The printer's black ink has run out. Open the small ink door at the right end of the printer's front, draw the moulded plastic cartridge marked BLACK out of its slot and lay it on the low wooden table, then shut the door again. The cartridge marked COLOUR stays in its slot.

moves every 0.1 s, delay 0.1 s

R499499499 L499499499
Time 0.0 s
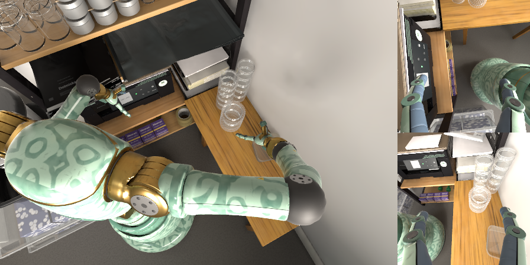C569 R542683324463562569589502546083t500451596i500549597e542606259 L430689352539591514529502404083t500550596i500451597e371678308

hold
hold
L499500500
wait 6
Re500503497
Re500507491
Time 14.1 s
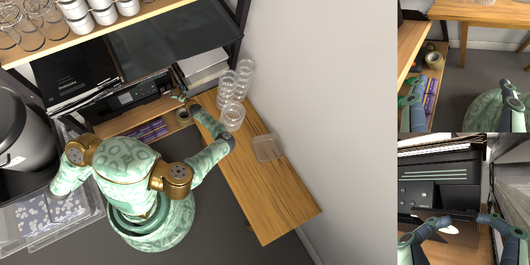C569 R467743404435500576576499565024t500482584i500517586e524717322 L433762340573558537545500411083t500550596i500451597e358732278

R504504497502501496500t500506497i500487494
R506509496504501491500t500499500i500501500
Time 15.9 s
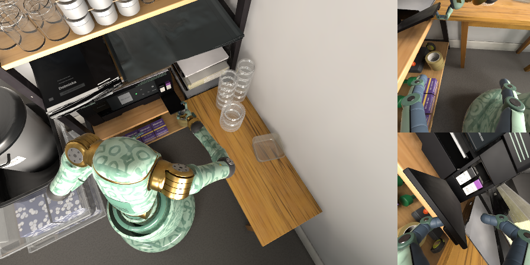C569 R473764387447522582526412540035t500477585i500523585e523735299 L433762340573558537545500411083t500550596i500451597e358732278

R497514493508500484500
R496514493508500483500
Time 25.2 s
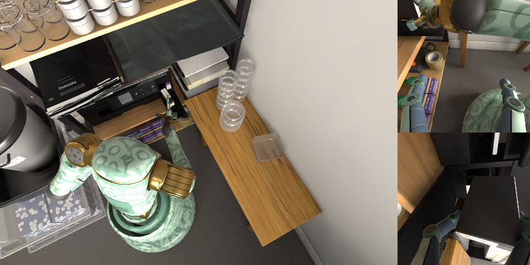C569 R460767392495525597499403525052t500496596i500559589e486753291 L433762340573558537545500411083t500550596i500451597e358732278

R504495492
hold
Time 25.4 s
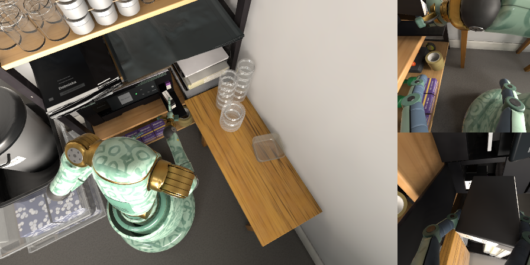C569 R461766389495525597499403525052t500496596i500559589e488754289 L433762340573558537545500411083t500550596i500451597e358732278

hold
hold
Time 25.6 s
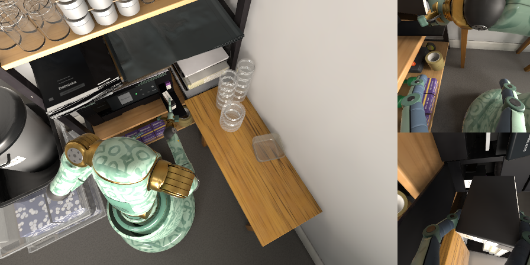C569 R461765389495524597499403524052t500496596i500559589e488754289 L433762340573558537545500411083t500550596i500451597e358732278

hold
R502498498499501503500
R504496497498501506500
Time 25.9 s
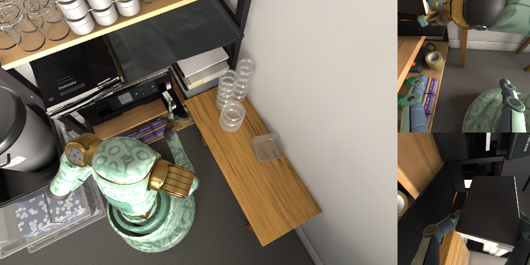C569 R462765389495525597501403525052t500496596i500559589e488754289 L433762340573558537545500411083t500550596i500451597e358732278

R507493494496502510500
R510491492494504514500
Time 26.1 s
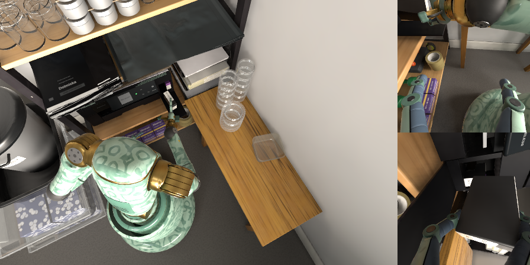C569 R463764387494528596511405529052t500496596i500559589e490753288 L433762340573558537545500411083t500550596i500451597e358732278

R511490491493504516500
R511490490493504517500
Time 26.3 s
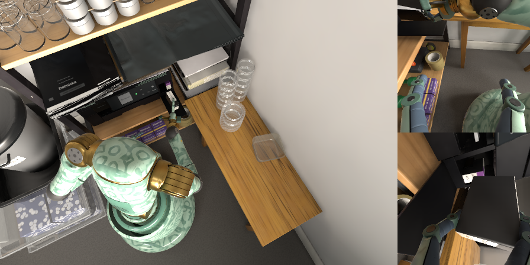C569 R466762385493533594524409533052t500496596i500559589e492753287 L433762340573558537545500411083t500550596i500451597e358732278

R511489490494504517500
R511489491494504517500
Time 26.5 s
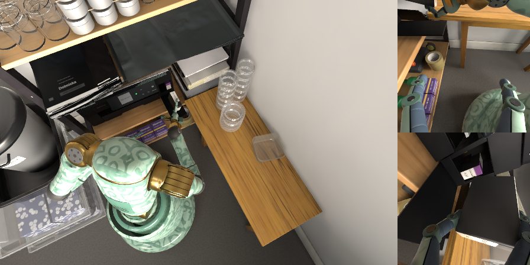C569 R468760384492535593533413536052t500496596i500559589e494753286 L433762340573558537545500411083t500550596i500451597e358732278

R512490491493505517500
R511491491493505517500
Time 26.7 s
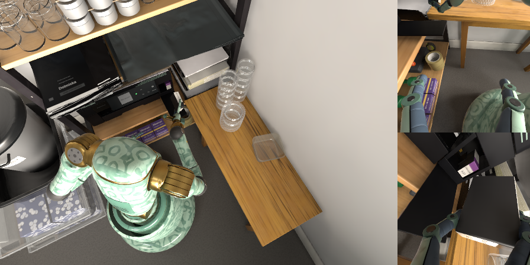C569 R471758381490540591549422540052t500496596i500559589e496752284 L433762340573558537545500411083t500550596i500451597e358732278

R512493492493504517500e513497497
R513494493493504517500
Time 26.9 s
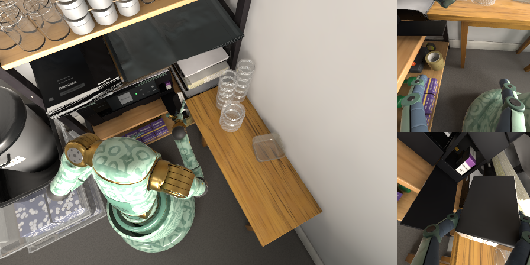C569 R473757380488543590557429541052t500496596i500559589e499752284 L433762340573558537545500411083t500550596i500451597e358732278

R514495494493504517500
R514496494493504517500
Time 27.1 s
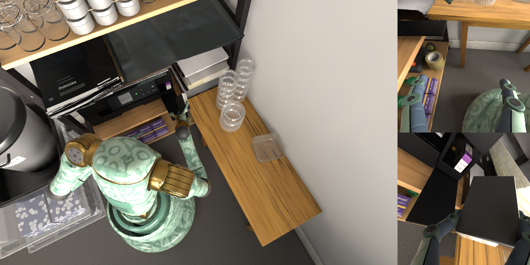C569 R476756379485546588567439543052t500496596i500559589e501751283 L433762340573558537545500411083t500550596i500451597e358732278

R515498495493504517500
R516500497494504517500
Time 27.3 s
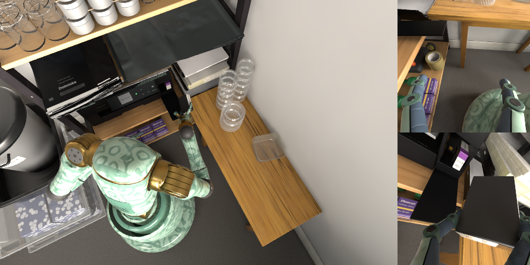C569 R479756378482548586575451544052t500496596i500559589e503751282 L433762340573558537545500411083t500550596i500451597e358732278

R517502498493504517500
R517503499493504517500
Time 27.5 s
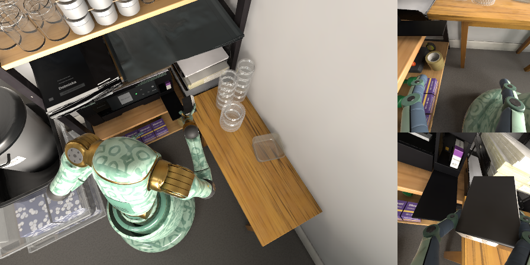C569 R482756377478550584582464544052t500496596i500559589e506750282 L433762340573558537545500411083t500550596i500451597e358732278

R518505500493505517500
R519507501493505517500
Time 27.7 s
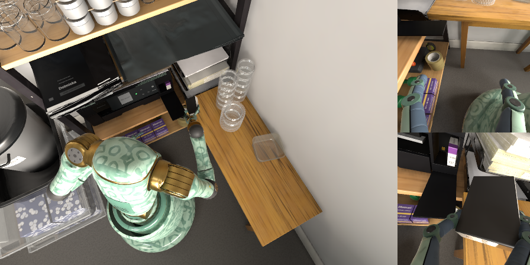C569 R486757377474551582588477542052t500496596i500559589e508749281 L433762340573558537545500411083t500550596i500451597e358732278

R520508501493504516500
R519508501494504516500
